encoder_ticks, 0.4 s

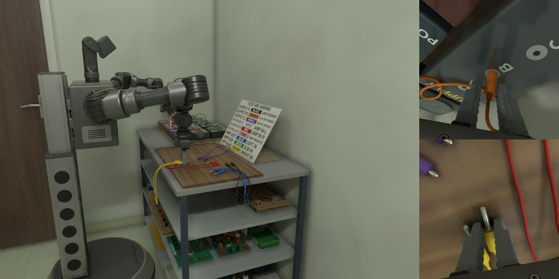R joints 103 25 -112 123 -70 1 14, 429 -172 23, 0 0 -100, -13 -99 0, 14. L joints 112 66 -121 80 -60 -12 138, 593 648 90, 42 29 -86, -57 82 -1, 20. Torso joints 633. Base. Camera 39 -1516 501, 35 90 -26, 93 -36 0
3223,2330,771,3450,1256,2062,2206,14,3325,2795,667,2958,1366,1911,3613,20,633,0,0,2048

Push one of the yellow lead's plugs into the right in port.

3250,2334,788,3464,1246,2091,2227,0,3356,2810,677,2995,1321,1903,3627,27,634,0,0,2048
